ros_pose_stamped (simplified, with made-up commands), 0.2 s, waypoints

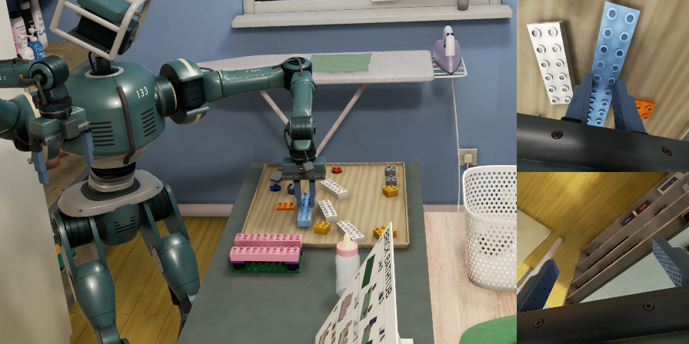R 433 -250 325, 1 0 -100, -35 94 -1, 110. L 405 365 43, 0 0 -100, -63 -78 0, 24. Base. Camera 1961 -648 945, -80 45 -40, 52 85 -7
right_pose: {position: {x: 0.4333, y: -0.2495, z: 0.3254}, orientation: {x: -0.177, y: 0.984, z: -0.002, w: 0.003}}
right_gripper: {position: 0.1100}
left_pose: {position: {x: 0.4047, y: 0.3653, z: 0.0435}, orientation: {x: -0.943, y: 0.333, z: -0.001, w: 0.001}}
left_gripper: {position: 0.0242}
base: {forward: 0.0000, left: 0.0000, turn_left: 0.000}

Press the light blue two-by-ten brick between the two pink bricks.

right_pose: {position: {x: 0.4332, y: -0.2497, z: 0.3255}, orientation: {x: -0.177, y: 0.984, z: -0.002, w: 0.003}}
left_pose: {position: {x: 0.4114, y: 0.3546, z: 0.0655}, orientation: {x: -0.929, y: 0.370, z: -0.001, w: 0.001}}
left_gripper: {position: 0.0121}
